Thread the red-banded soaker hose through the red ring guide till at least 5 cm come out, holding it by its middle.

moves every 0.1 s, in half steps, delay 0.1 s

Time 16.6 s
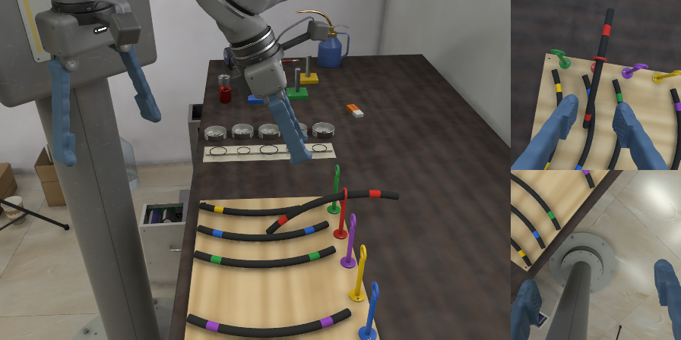C534 R450579383500600500440500420124e381524337 L515600409537593501503500400040e536531478

hold
hold
hold
hold
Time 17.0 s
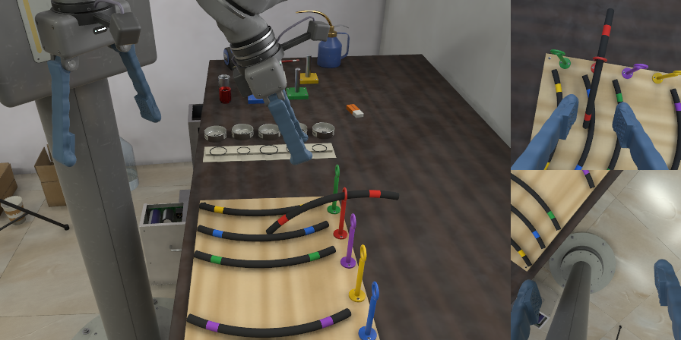C534 R450579383500600500440500420124e381524337 L515600409537593501503500400040e536531478

hold
hold
hold
hold
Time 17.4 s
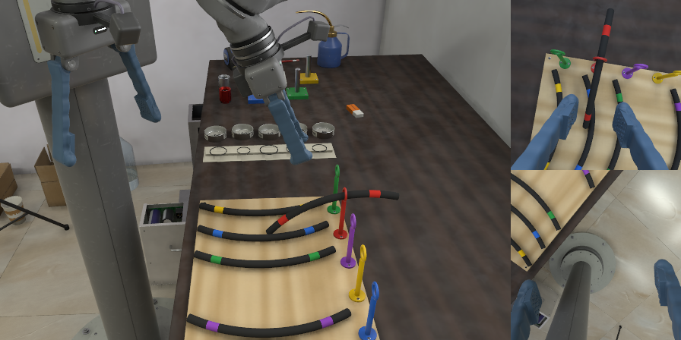C534 R450579383500600500440500420124e381524337 L515600409537593501503500400040e536531478

done
